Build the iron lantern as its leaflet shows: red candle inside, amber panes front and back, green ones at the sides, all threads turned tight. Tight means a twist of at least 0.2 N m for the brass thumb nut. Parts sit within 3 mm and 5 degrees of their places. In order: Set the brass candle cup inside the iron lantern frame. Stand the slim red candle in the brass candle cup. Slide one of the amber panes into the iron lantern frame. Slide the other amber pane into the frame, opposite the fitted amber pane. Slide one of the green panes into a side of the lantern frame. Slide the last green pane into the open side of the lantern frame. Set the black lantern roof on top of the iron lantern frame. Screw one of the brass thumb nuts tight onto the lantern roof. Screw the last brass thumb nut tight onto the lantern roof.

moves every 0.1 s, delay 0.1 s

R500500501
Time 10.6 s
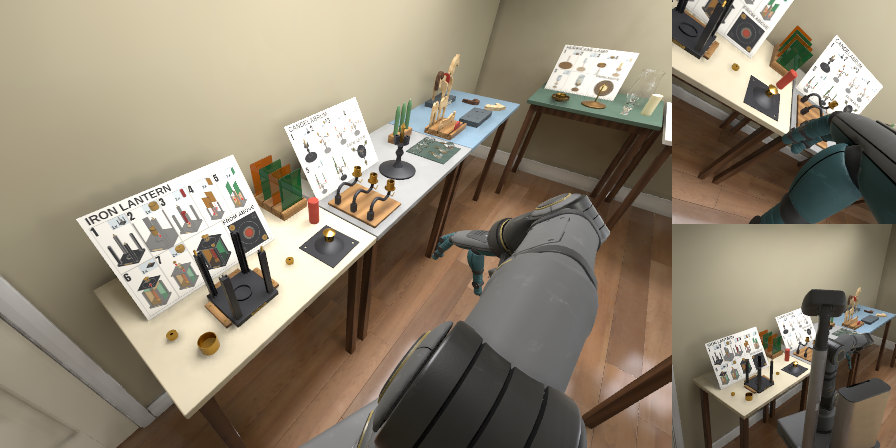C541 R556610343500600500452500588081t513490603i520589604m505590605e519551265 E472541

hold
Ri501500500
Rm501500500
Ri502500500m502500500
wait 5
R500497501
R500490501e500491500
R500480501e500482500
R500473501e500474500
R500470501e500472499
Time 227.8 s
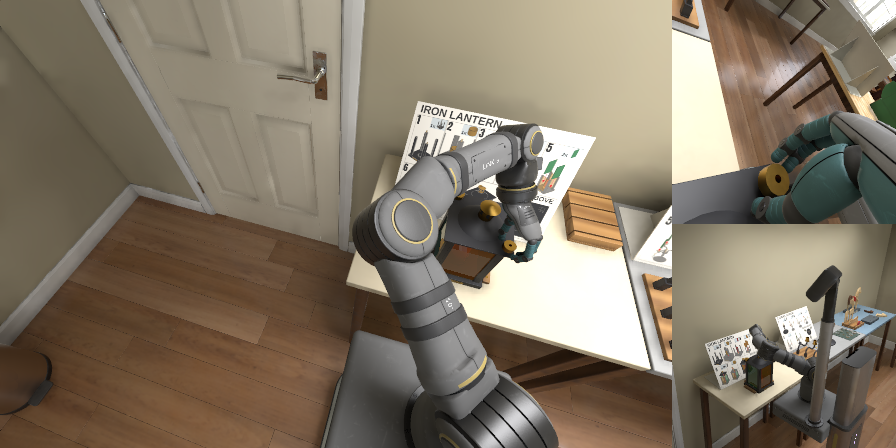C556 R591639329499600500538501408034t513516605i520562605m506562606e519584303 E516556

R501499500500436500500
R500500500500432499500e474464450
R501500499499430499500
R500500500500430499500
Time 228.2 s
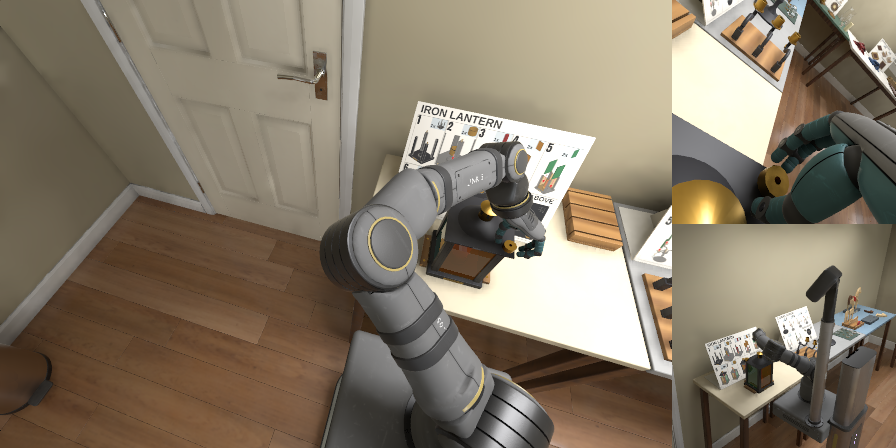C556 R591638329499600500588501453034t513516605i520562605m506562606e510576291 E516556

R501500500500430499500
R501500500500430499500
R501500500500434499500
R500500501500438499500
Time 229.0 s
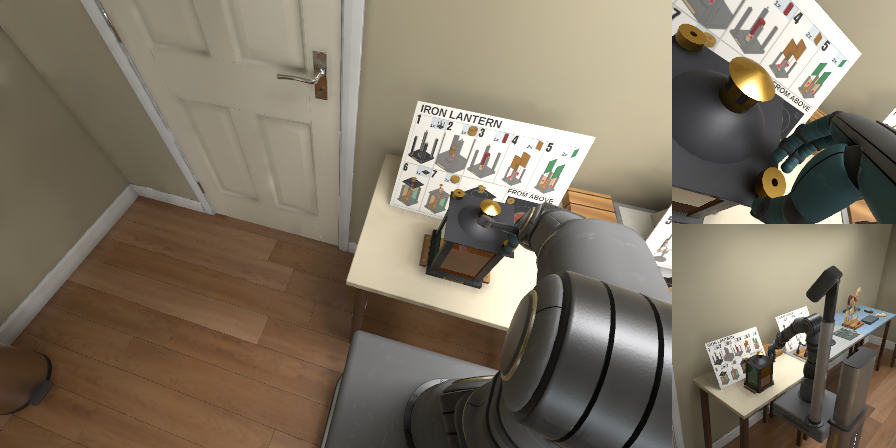C556 R590637329500600500561500579034t513516605i520562605m506562606e537546256 E516556

R502504499499461500500
R502501500500455499500
R502499501501450499500
R502498502502443499500
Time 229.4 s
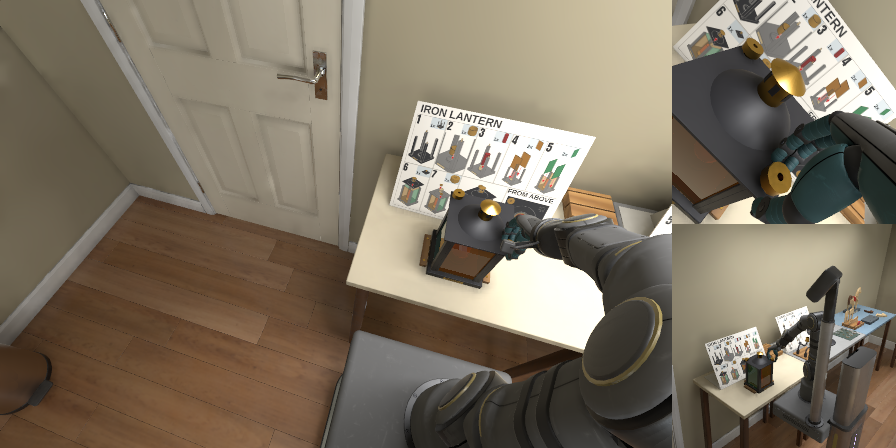C556 R590639328500600498520502598034t513516605i520562605m506562606e548545253 E516556

R501498502502437500500
R502499501501432500500
R501500500500430500500e545515529
R501500499500430500500
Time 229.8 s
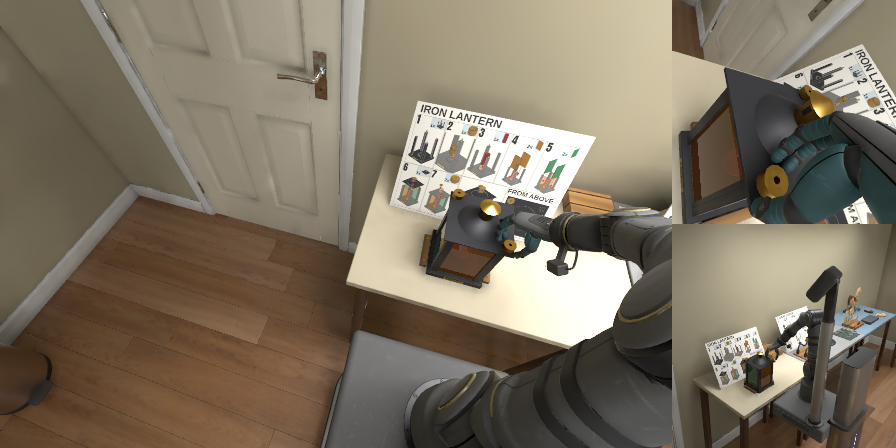C556 R590638329501600500452501588034t513516605i520562605m506562606e559547260 E516556

R501500499500430501500t500503500i500497500m500497500
R501500499500430501500t500506500i500495500m500494500
R501500500500435501500i500495500
R501500500500470500500t500505500i500494500m500495500
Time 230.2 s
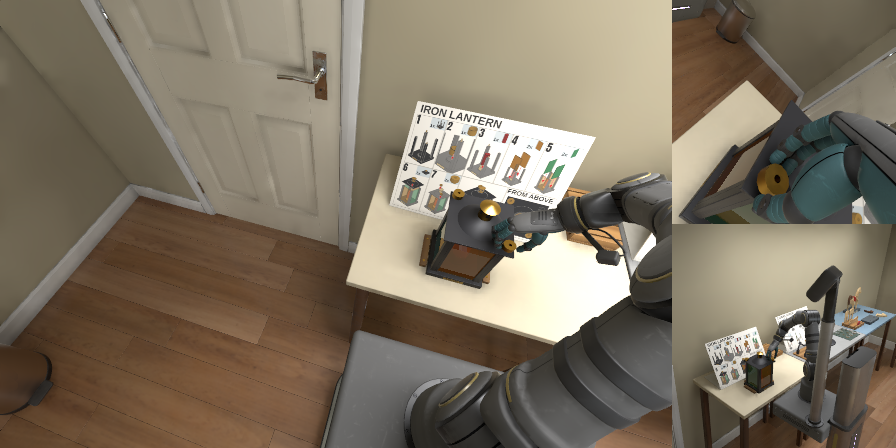C556 R590639329501600501404501527026t513520605i520559605m506558606e572553270 E516556

R500500500500513500500t500503499i500498499m500498499
R500499499500548500500t501513496i499493498m499494497
R500499499500564500500t502522492i498489496m499489495
R500499500500570500500
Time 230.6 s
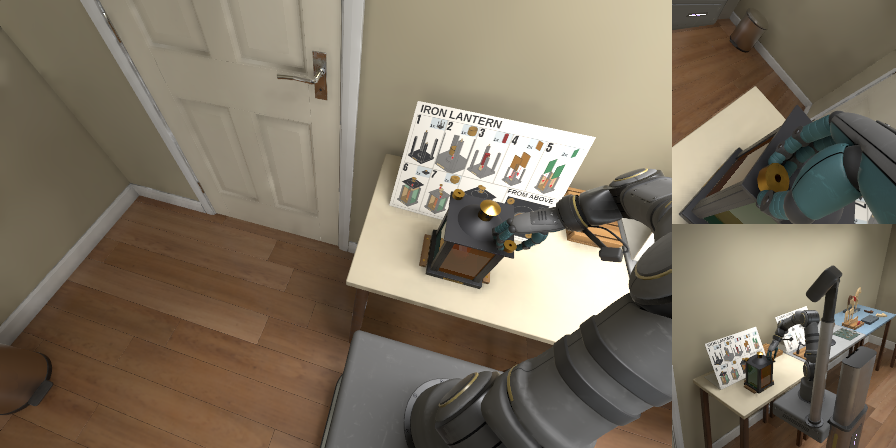C556 R590639329501600501407501537019t512524604i520555605m505555605e573554271 E516556

R500499500500572501500t504523492i498489497m500490496
R500499500500572501500t504522492
R500499500500572501500t504520493i499491497m500492497
R500499500500567500500t504518494i499492498m500494498
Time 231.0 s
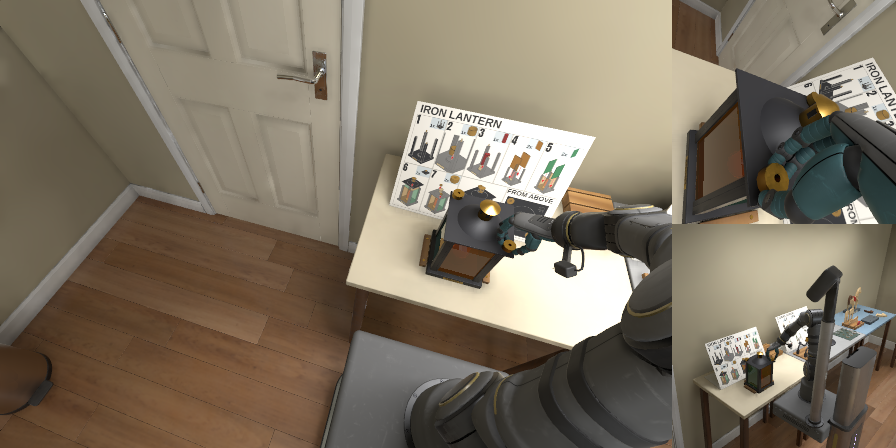C556 R591639329501600499461501592018t511524604i520554605m505554604e561547261 E516556

R500499499500562500500t504516495i499493498m500495498
R500499499500555500500t504513496i499495498m500496498
R500499500501548500500t504511497m500496499
R500498501501541499500e473500501
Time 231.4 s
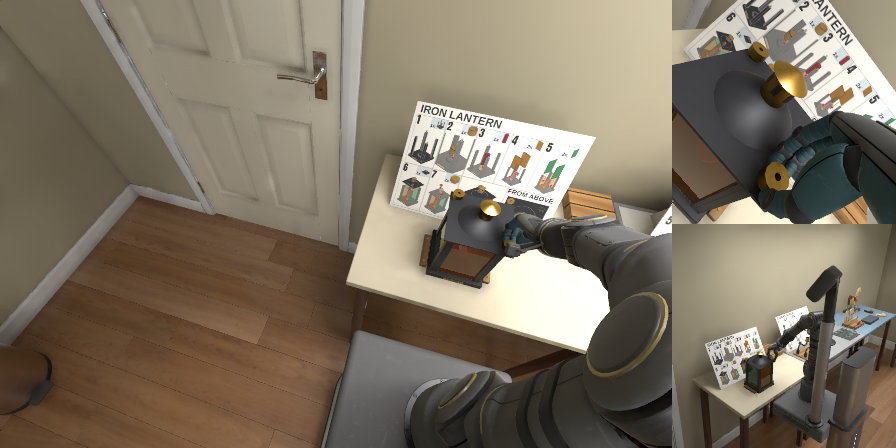C556 R591639328500600498527502596019t512525604i520556605m505555605e549545254 E516556

R500498502502537499500t503513496i498492498m500493498
R500498502501538499500t503516495i498490498m500492497
R500498502501545499500i498491498e441514531
R501499502500553500500m499492497
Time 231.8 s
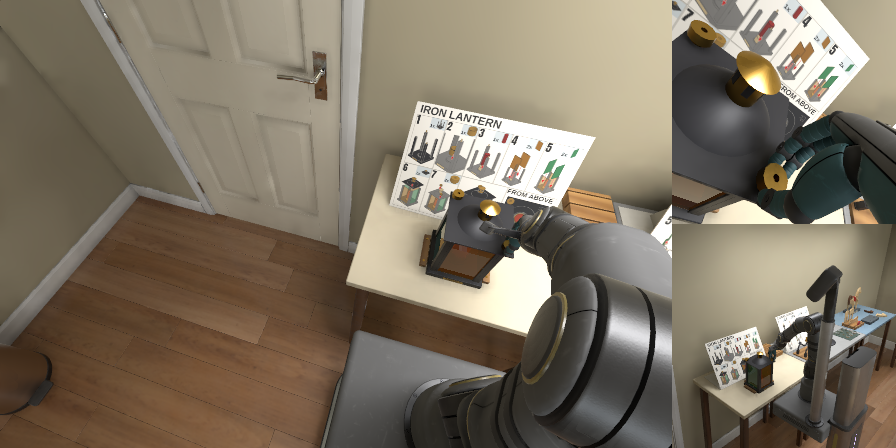C556 R590639329500600499561501579019t512524604i520555605m505555605e540545255 E516556

R501500501500561500500t504516495
R501501501500567500500t504515496i499492498m500493498
R501501501500570500500t504514496i500493498m500495498
R500501501500571500500t503513496i500494498m500496498
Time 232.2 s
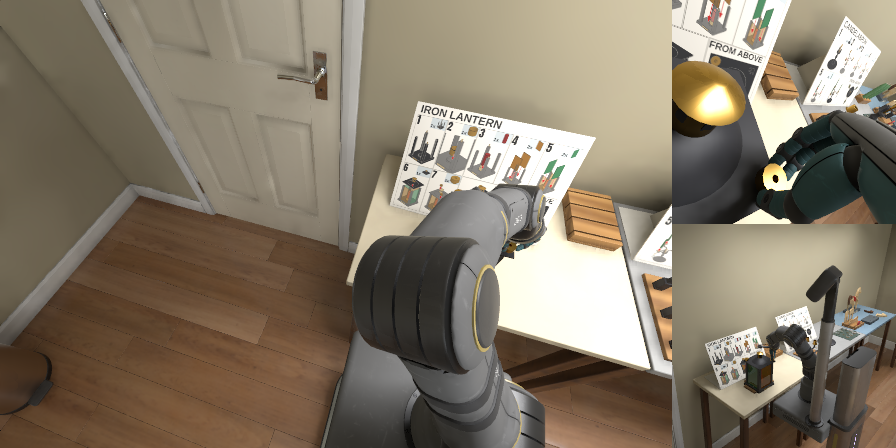C556 R591639329499600500598501519019t513523604i520555605m505553605e517555270 E516556

R500500501500571500500t503512497i499495499m500497499
R501500501499571500500t503511497i499496499m500498499
R501500502499572500500
R501500501500571500500t502509498i499497499
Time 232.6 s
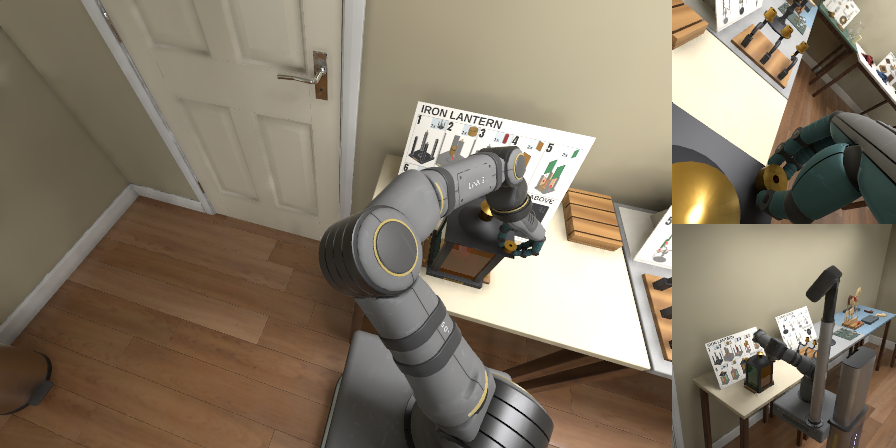C556 R591639329499600500587501451019t512523604i520555605m505554605e510573289 E516556

R501500501500558500500t501504500i500499500m500499500
R501500501500541500500t501500500i500501500m500500501
R500500501500523501500t501499500m500501500
R500499501500511501500t501499500i500502500m500502500
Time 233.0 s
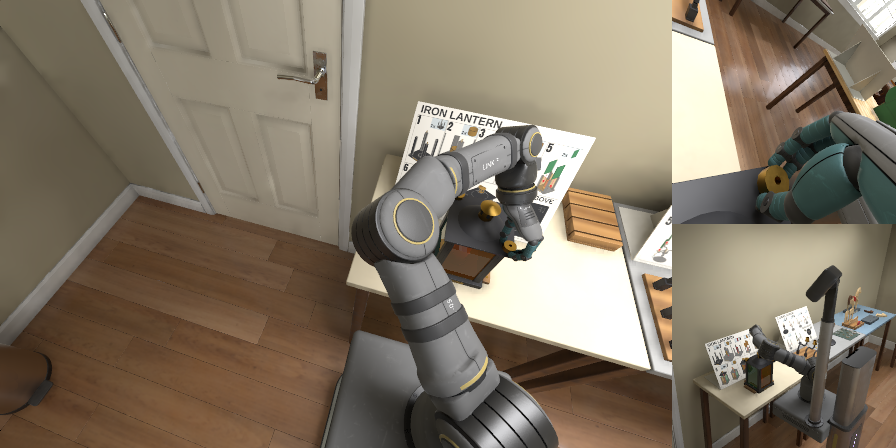C556 R591639329500600500534500406022t511521605i520555605m505555606e519582302 E516556

Rt501498499i500503500m500502499
Rt501496500i500505500m500505500
Ri500505500m500505500
Ri500504500
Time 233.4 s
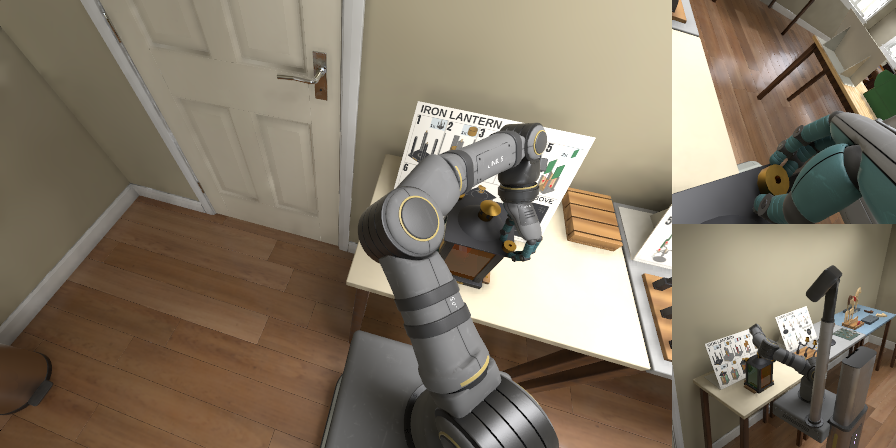C556 R591639329500600500528500404028t513518604i520559605m505559605e521583303 E516556

R501500500500497500500m501502500
R500500500500490500500
R500500500500478500500
R500500500500460500500m500501500
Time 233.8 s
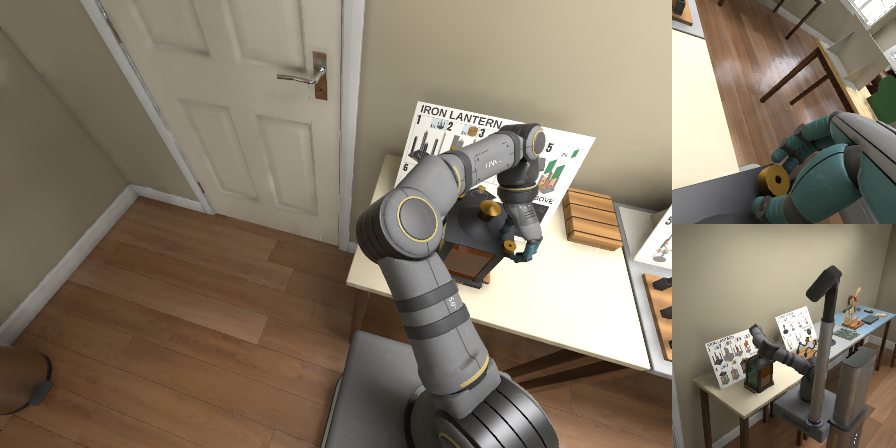C556 R591639329499600500533500406033t513517605i520562605m506562605e520583303 E516556

R500500500501444500500
R500499500500434500500
R500499499500431499500e478461447
R501500499500430499500
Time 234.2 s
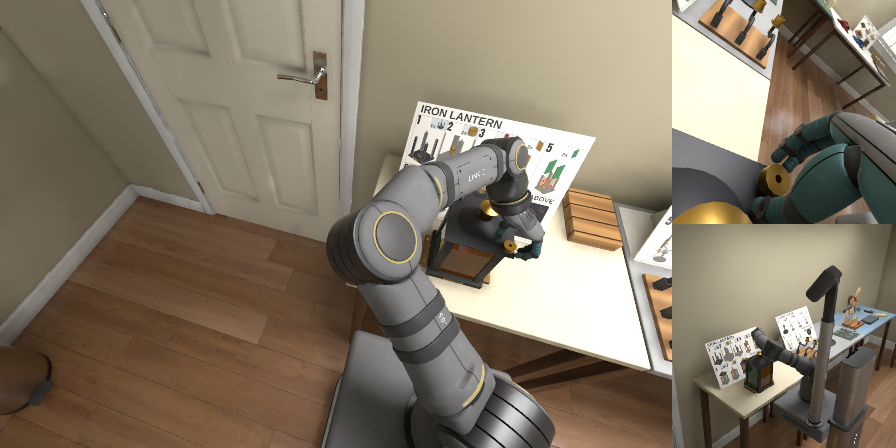C556 R591639329499600500581501441033t513516605i520562605m505562605e511577294 E516556

R501500500500430499500
R501500500500430499500
R500500501500431499500
R500500501500436499500
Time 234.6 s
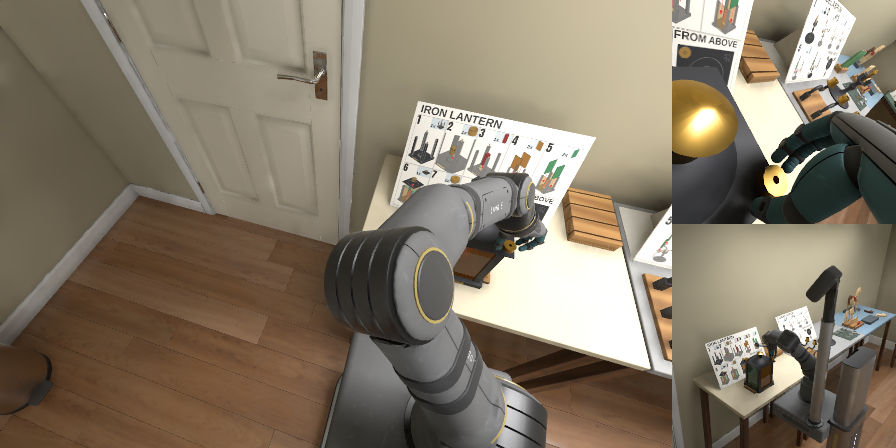C556 R591638329499600500600501506033t513516605i520562605m505562605e512561275 E516556

R500501501500441500500
R501502500500449500500e572473458
R501504499500456500500
R501504499499462500500
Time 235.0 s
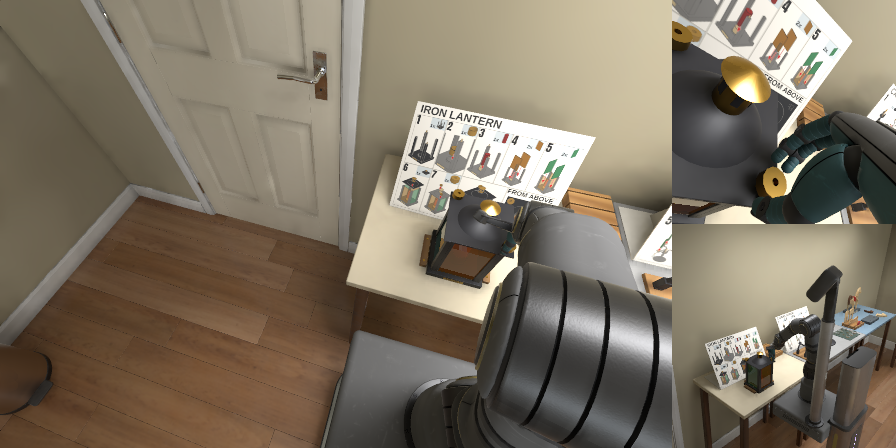C556 R590638329500600500568500573033t513516605i520562605m505562605e534547258 E516556

R501504499499465500500
R501503499499462500500
R502501501500456499500
R502499502501450499500
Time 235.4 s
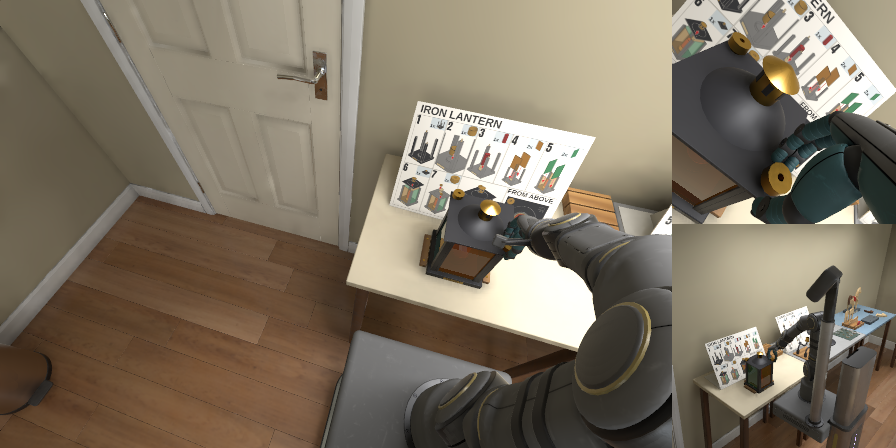C556 R590639328499600498533502594033t513516605i520562605m505562605e547545253 E516556

R502498502502443499500
R502498502502437500500
R502499501501432500500
R501500500501430500500
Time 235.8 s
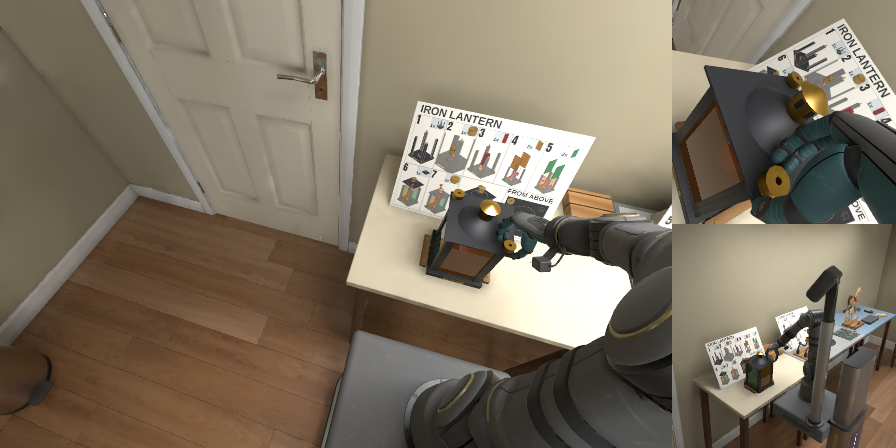C556 R590639329500600499479501598033t513516605i520562605m505562605e555546258 E516556

R501500499500430500500e542519530
R500500499500430501500t500503500i500498500m500498500
R501500499500430501500t500506500i500495500m500495500
R501500500500435501500m500495500
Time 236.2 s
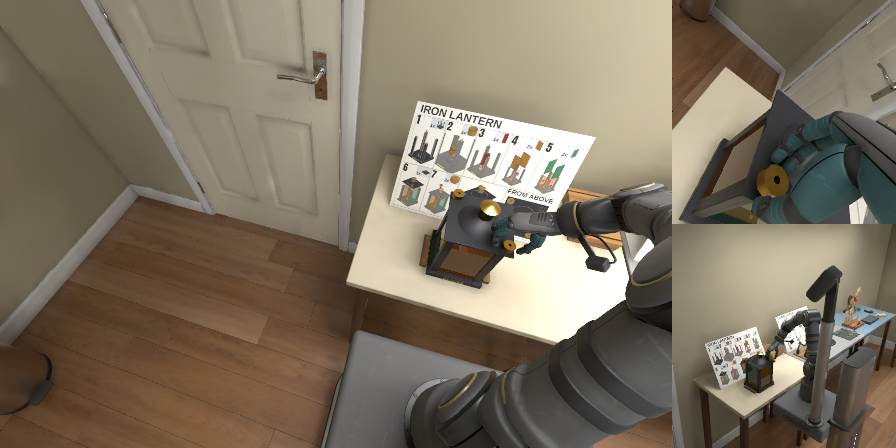C556 R590639329501600500411501545031t513518605i520561605m505561605e569551268 E516556

R500500500500470500500t500505500i500495500m500495500
R500500500499513500500t500502500i500499500m500499500
R500499500499548500500t501512497i499495499m500496498
R500499499500564500500t502521492i499491497m499492496
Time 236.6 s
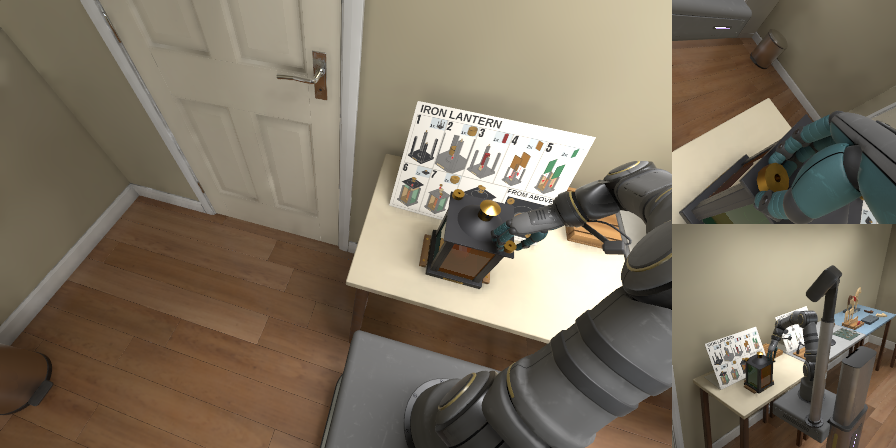C556 R590639329501600500402501520023t513522605i520556605m505557605e574556274 E516556

R500499500500570500500t502521492
R499499500500572500500t503521492i499491497m500493497
R499499500500572500500t503520493
R500499500501572500500
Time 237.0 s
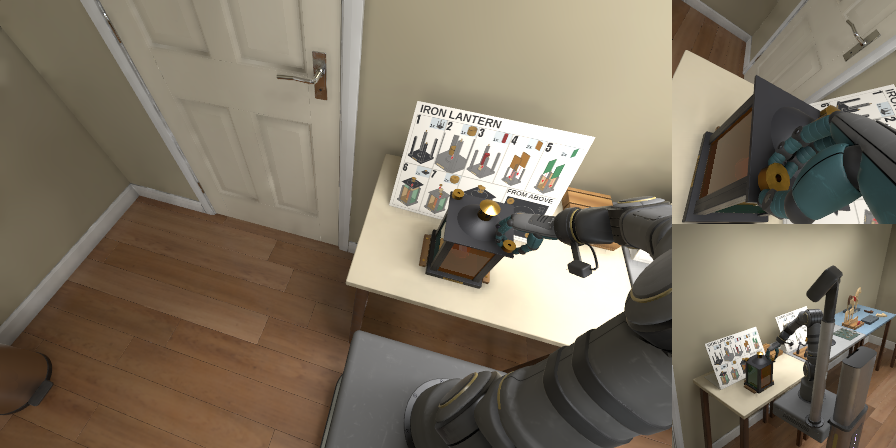C556 R590639329501600499443501582018t511524604i520555605m505554604e564549264 E516556

R500499500501567500500t504519493i499492498m500494498
R500499500501562500500t504518494i499493498
R500499500500555500500t504517494i499494498m500495498
R500499501501547500500t504515495
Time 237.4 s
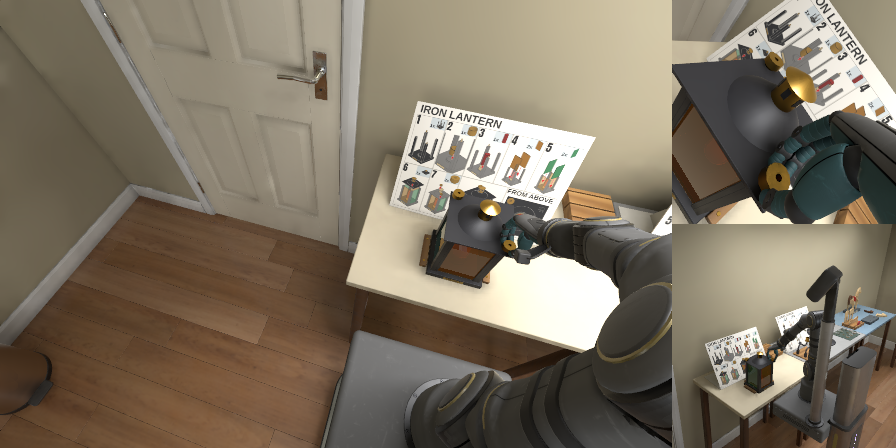C556 R590639329500600499513501599018t511525604i521555605m505555604e552545255 E516556

R500498501501541500500i498493498e474500499
R500498502502537500500t504515495i498492498m499493498
R500498502501536499500t504516495
R500498502501542499500t504519494i498489497m499491497e449510526
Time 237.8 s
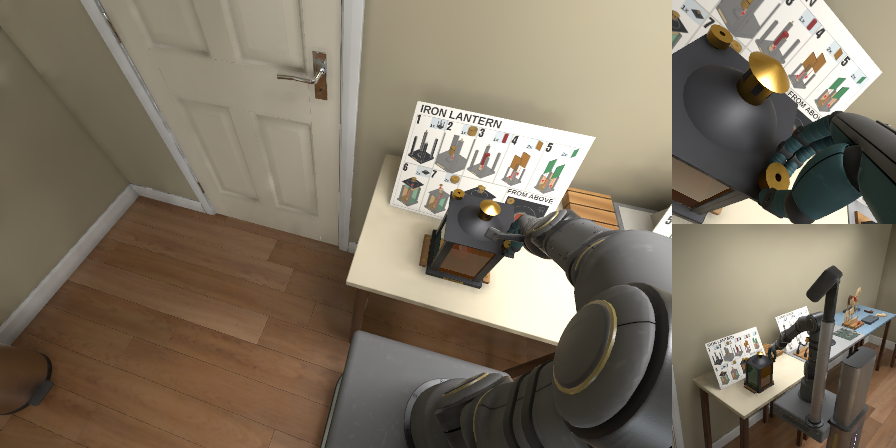C556 R590639329499600499551501586018t512525604i520556605m505555604e544545254 E516556

R501499502500549499500m500491497
R501499501500557499500t504518494
R501500501500564499500t504517494i499491497m500492497
R501501501500568500500t504515496i499492498m500494498
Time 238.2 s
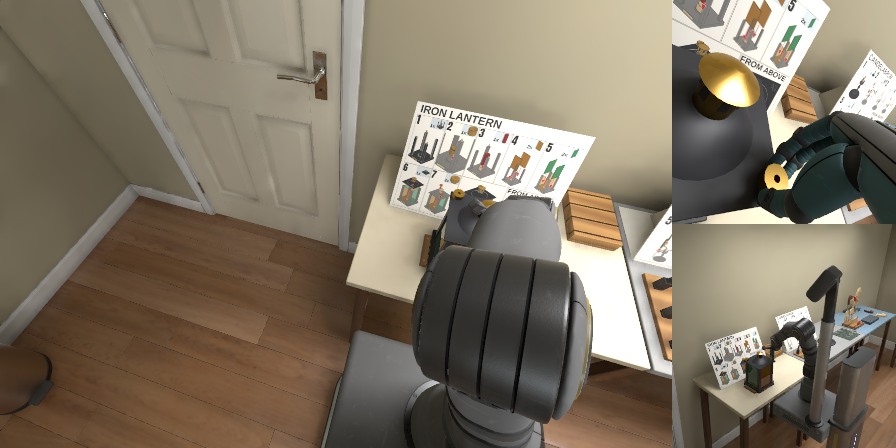C556 R590639329500600500591501542018t512524604i519555605m505555605e526550263 E516556

R501501501500571500500t503513496i499493498m500495498
R501501501500571500500
R501501500500572500500t502511497i499494499m500496499
R501500500500572500500i499495499
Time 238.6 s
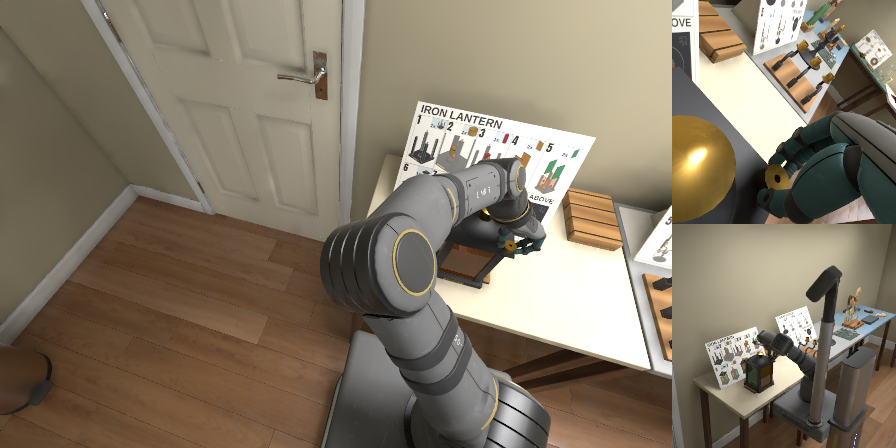C556 R591639329499600500597501476019t513524604i520555605m505555605e511566282 E516556

R501500500500572500500
R501500500499563500500t501505499i500497499m500498499
R501500500499547500500t501500500i500500499m500500499
R501500500499529501500t500499500i500501500m500501500
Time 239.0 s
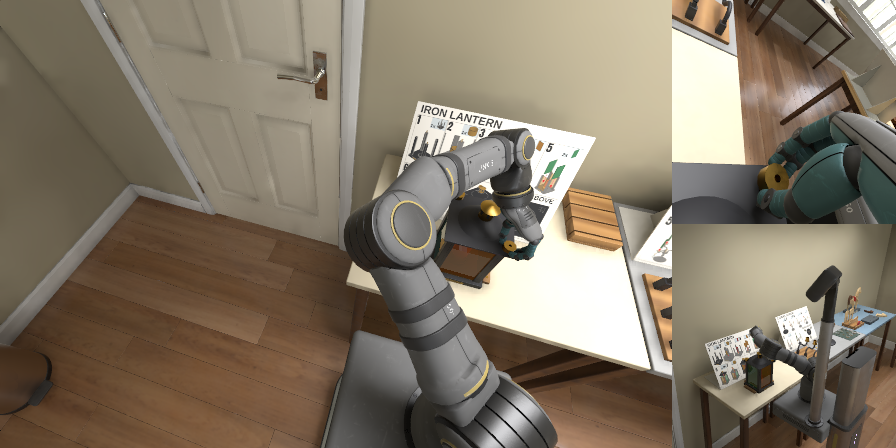C556 R590639329500600501545500411020t512523604i520556605m505555605e517579298 E516556

R501500500500515501500t500499500i500502500m500501500
Rt501498500i500502500m500502500
R500500500500502500500t501497500i500503500m500503500
Rt501495500i500505500m500505500
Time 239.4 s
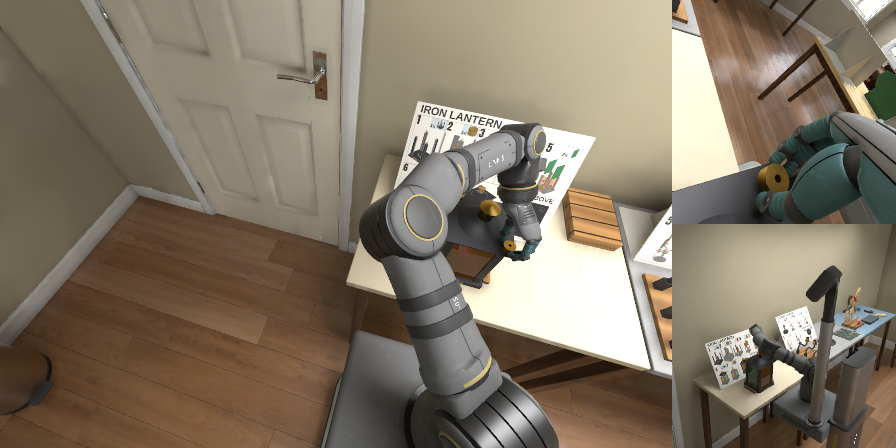C556 R590639329500600500528500404024t512521604i520558605m505557605e522582303 E516556

Ri500504500
Ri500502500
R501500499500497500500
R501500499500489500500
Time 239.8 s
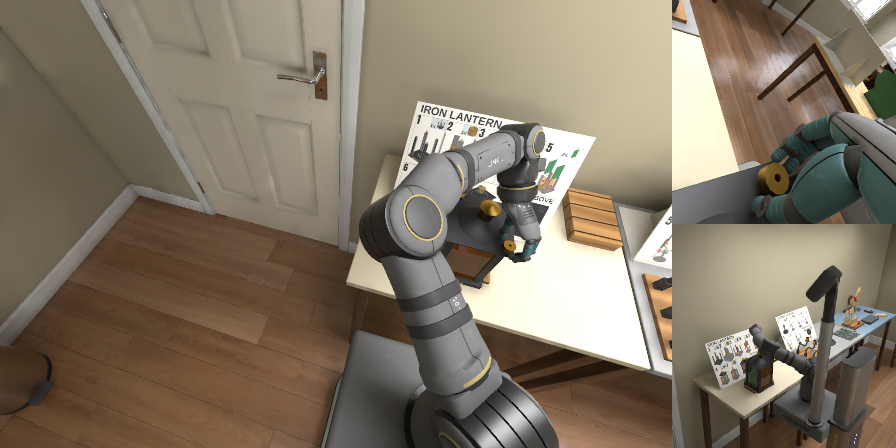C556 R590639329500600500528500404032t513517604i520562605m505562605e521582303 E516556

R501500499500476500500e486489486
R501499500500458500500
R501499500500443500500
R501499500500434500500
